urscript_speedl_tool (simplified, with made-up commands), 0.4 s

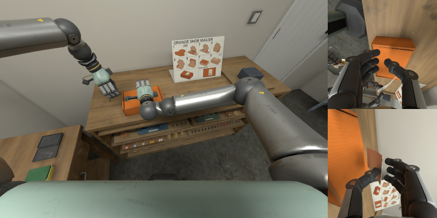R -114 412 470, -24 28 93, -9 -96 27, 16, tips 0 -16 144, 23 15 146, 0 18 146, -23 10 145. L -266 432 438, 31 95 -8, -18 14 97, 11, tips 0 13 143, 23 -14 146, 0 -15 146, -23 -14 146. Base. Head 0 53. Camera 595, 0 80 60, 100 0 0

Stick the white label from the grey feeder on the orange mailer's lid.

right: speedl(in_tool([-0.001, 0.000, 0.000, 0.00, 0.00, 0.00]), a=5)
right: rq_move(218)
right: set_thumb([0.000, -0.002, 0.003])
right: set_index([0.000, -0.003, 0.000])
right: set_middle([0.000, -0.006, 0.000])
right: set_ring([0.000, 0.004, 0.001])
left: speedl(in_tool([-0.107, 0.149, 0.055, -0.04, -0.29, -0.15]), a=5)
left: rq_move(234)
left: set_thumb([0.000, -0.010, -0.004])
left: set_index([0.000, 0.006, -0.001])
left: set_middle([0.000, 0.006, -0.001])
left: set_ring([0.000, 0.006, -0.001])
set_base([0.000, 0.000, 0.000])
set_head([0.00, 0.00])
